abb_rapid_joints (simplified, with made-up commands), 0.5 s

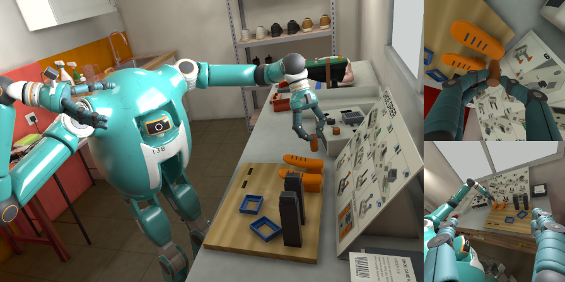R joints 37 67 48 137 -63 85 -53, 295 -225 445, 53 76 -37, 68 -65 -34, 126, tips 0 -75 146, 12 74 147, -12 74 147. L joints 62 61 -29 96 -107 86 99, 572 268 164, 35 -21 -91, 50 87 -1, 16, tips 0 17 145, 12 -16 146, -12 -17 146. Torso joints 469. Base. Camera 1030 -527 644, -69 57 -44, 70 69 -20
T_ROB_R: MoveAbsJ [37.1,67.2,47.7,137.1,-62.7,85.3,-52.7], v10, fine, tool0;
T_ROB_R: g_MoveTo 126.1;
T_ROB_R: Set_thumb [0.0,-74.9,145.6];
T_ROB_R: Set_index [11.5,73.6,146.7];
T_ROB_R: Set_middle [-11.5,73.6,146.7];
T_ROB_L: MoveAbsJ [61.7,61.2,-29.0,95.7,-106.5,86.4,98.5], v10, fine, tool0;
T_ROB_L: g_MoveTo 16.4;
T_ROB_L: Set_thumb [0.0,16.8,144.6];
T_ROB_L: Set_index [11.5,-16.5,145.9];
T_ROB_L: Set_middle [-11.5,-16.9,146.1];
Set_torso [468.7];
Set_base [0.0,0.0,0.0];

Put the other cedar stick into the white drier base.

T_ROB_R: MoveAbsJ [37.0,67.1,47.6,137.2,-62.8,85.3,-52.7], v10, fine, tool0;
T_ROB_L: MoveAbsJ [46.9,74.9,-18.0,98.2,-99.2,83.5,93.0], v300, fine, tool0;
T_ROB_L: g_MoveTo 1.5;
T_ROB_L: Set_thumb [0.0,6.8,140.5];
T_ROB_L: Set_index [11.5,-7.9,142.8];
T_ROB_L: Set_middle [-11.5,-7.2,143.0];
Set_base [-0.2,-0.1,0.0];
